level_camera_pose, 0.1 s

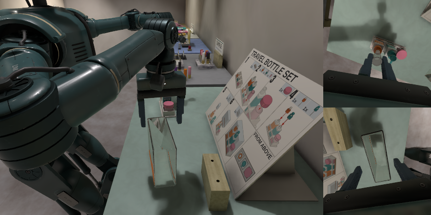R -7 272 456, -1 100 -1, -99 -1 -16, 82. L 8 280 862, 1 100 1, 21 0 -98, 23. Base. Camera 428, -1 46 89, 100 2 0
R498568364499600499401499484082 L502570466501600501521500402023 B500500500

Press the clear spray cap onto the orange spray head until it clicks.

R498568364499600499401499485082 L502570465501600501521500402019
